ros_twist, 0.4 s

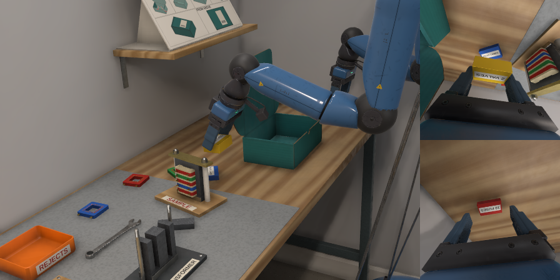R 402 -383 57, 21 -2 -98, 10 100 0, 83. L 527 258 117, 45 -3 -89, 0 100 -4, 68. Base. Camera -143 1323 595, 51 -78 -36, -85 -52 -7

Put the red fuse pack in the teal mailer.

right_twist: {linear: {x: 0.000, y: 0.000, z: 0.000}, angular: {x: 0.00, y: 0.00, z: 0.00}}
right_gripper: {position: 0.083}
left_twist: {linear: {x: -0.130, y: -0.147, z: 0.028}, angular: {x: 0.06, y: -0.11, z: 0.01}}
left_gripper: {position: 0.065}
cmd_vel: {linear: {x: 0.000, y: 0.000}, angular: {z: 0.000}}
